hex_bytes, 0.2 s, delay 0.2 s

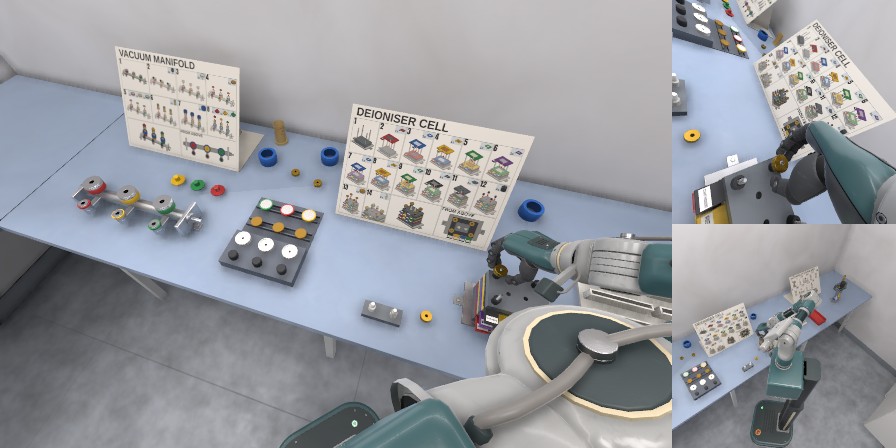R 347 585 288, 1 100 0, -41 0 91, 27, tips 15 25 124, 23 68 126, 7 67 126, -10 42 57, -22 41 52. Base. Head -27 55. Camera 718, 0 82 57, 100 0 0

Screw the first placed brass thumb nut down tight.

7FF8038047EE7FA363AF080080080080D7EE8028007FD7F38008008007F480B800800800800800800
